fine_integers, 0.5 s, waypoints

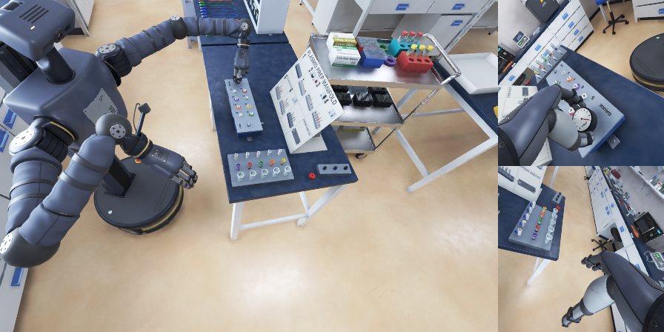R 485 -200 1034, 0 0 -100, 100 0 0, 96, tips 15 -12 123, 21 106 124, 4 106 125, -13 107 122, -28 104 102. L 537 479 891, 0 0 -100, -15 99 0, 47, tips 16 -14 124, 24 -76 125, 6 -77 125, -10 -43 56, -22 -41 51. Base. Camera 716 -493 1663, -2 51 -86, 98 19 9
48509,-20022,103374,-22220,-22193,13,9600,1492,-1201,12307,2112,10563,12425,393,10632,12533,-1256,10667,12163,-2815,10435,10223,53662,47894,89085,-2308,31323,72,4700,1603,-1403,12442,2413,-7553,12523,643,-7654,12503,-997,-4325,5584,-2178,-4149,5133,0,0,0

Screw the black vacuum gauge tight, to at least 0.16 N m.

48411,-20004,103448,-22232,-22203,4,9600,1492,-1200,12307,2112,10562,12425,393,10631,12533,-1256,10666,12164,-2815,10434,10224,53652,47867,89072,-16379,26812,40,5556,1570,-1085,12441,2417,-8187,12523,640,-8188,12501,-985,-3921,6328,-2098,-3864,5704,-3,0,4
